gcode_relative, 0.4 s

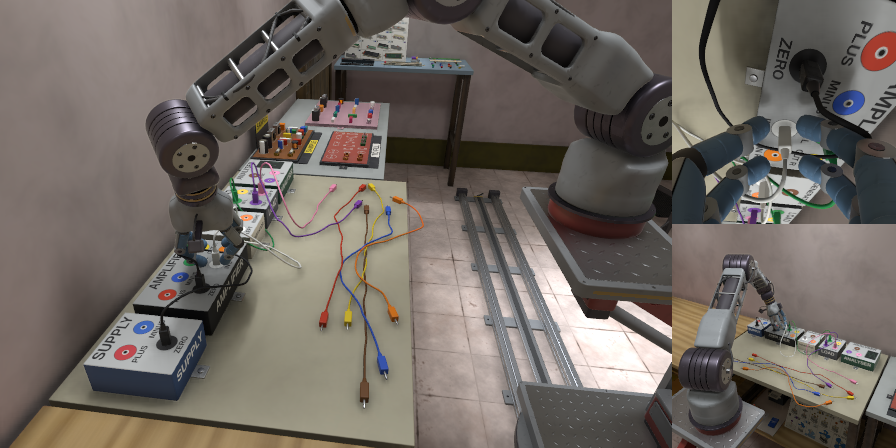R 936 165 96, 9 -37 -92, 97 26 -1, 20, tips 18 -18 146, 18 18 147, -18 20 147, -18 -20 147. Base. Camera 659 776 514, 9 -86 -49, -99 -11 2

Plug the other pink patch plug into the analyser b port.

G91 G1 X-8.2 Y-6.4 Z22.4 A0.4 B8.4 C7.3 S20.2
